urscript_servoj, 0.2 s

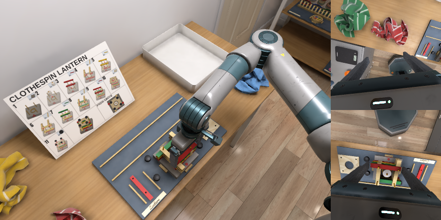R joints 92 54 -96 127 -91 86 -85, 481 -258 105, -1 0 -100, 39 92 0, 122. L joints 111 35 -98 80 -74 97 -135, 678 244 304, 0 0 -100, 0 -100 0, 128. Torso joints 727. Base. Camera 444 99 898, 18 -52 -83, -93 -37 3
servoj([1.6138, 0.9493, -1.6743, 2.2157, -1.5876, 1.4986, -1.4796]) # right
rq_move(12) # right
servoj([1.9437, 0.6110, -1.7058, 1.4029, -1.2857, 1.7004, -2.3505]) # left
rq_move(0) # left
set_torso([0.727])
set_base([0.000, 0.000, 0.0000])

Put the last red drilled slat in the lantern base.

servoj([1.6503, 0.9392, -1.6489, 2.2143, -1.5450, 1.5291, -1.4332]) # right
set_base([0.000, 0.000, -0.0004])
